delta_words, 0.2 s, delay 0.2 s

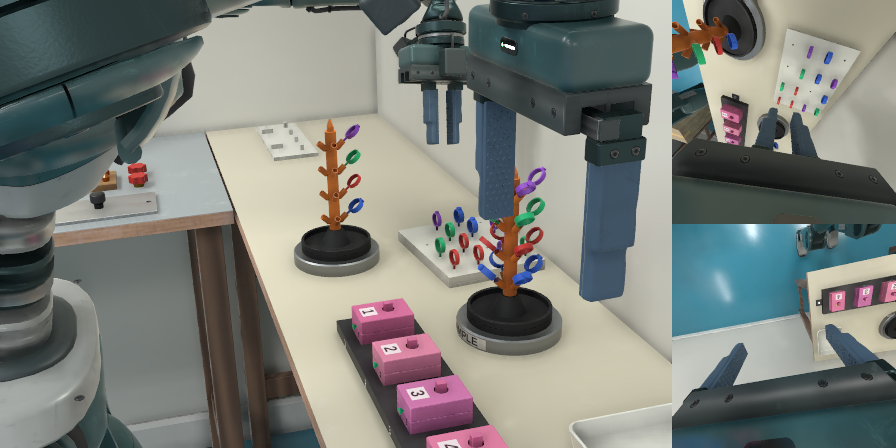R 108 191 452, 0 100 0, -27 0 96, 110. L 131 339 1159, -2 94 -34, 94 13 31, 20. Base. Camera 515, -2 37 93, 100 5 0

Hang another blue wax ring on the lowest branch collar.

R right 0 L right 24 down 71 away 49 tipaway 4 cw 1 tipright 5 B500500500
